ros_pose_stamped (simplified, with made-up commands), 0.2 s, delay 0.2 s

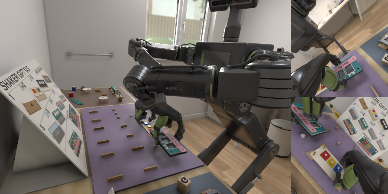R 400 -33 11, 0 -1 -100, 97 25 -1, 15, tips 17 25 106, 17 68 107, 6 43 74, -10 40 66, -22 40 59. L 413 167 53, 1 -1 -100, 100 -1 1, 55, tips 15 -11 124, 24 -81 125, 6 -81 125, -10 -43 56, -22 -42 51. Base. Camera 683 568 345, -40 -86 -31, -91 40 5
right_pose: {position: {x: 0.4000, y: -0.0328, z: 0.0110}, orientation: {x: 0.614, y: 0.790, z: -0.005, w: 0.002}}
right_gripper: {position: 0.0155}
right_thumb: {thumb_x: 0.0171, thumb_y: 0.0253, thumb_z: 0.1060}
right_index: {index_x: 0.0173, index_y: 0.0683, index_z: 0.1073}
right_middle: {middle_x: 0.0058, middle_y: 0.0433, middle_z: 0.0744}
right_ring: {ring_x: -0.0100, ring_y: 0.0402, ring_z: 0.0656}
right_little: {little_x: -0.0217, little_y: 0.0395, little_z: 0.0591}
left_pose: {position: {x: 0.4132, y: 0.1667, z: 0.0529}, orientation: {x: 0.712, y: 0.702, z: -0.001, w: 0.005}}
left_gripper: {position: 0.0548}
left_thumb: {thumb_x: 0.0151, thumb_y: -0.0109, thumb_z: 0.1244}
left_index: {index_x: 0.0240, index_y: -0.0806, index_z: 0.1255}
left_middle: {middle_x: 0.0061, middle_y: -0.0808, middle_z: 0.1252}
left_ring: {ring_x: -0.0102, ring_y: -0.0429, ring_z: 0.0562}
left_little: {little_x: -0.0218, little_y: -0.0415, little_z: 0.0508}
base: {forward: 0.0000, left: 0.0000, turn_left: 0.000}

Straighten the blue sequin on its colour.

right_pose: {position: {x: 0.4001, y: -0.0329, z: 0.0090}, orientation: {x: 0.614, y: 0.789, z: -0.005, w: 0.002}}
right_gripper: {position: 0.0092}
right_thumb: {thumb_x: 0.0171, thumb_y: 0.0303, thumb_z: 0.1060}
right_index: {index_x: 0.0173, index_y: 0.0643, index_z: 0.1073}
right_middle: {middle_x: 0.0057, middle_y: 0.0433, middle_z: 0.0746}
right_ring: {ring_x: -0.0100, ring_y: 0.0401, ring_z: 0.0652}
right_little: {little_x: -0.0215, little_y: 0.0395, little_z: 0.0591}
left_pose: {position: {x: 0.4131, y: 0.1665, z: 0.0531}, orientation: {x: 0.712, y: 0.702, z: 0.000, w: 0.005}}
left_gripper: {position: 0.0398}
left_thumb: {thumb_x: 0.0166, thumb_y: -0.0299, thumb_z: 0.1224}
left_index: {index_x: 0.0223, index_y: -0.0706, index_z: 0.1245}
left_middle: {middle_x: 0.0057, middle_y: -0.0728, middle_z: 0.1241}
left_ring: {ring_x: -0.0105, ring_y: -0.0424, ring_z: 0.0559}
left_little: {little_x: -0.0212, little_y: -0.0411, little_z: 0.0516}
base: {forward: 0.0000, left: -0.0001, turn_left: 0.000}
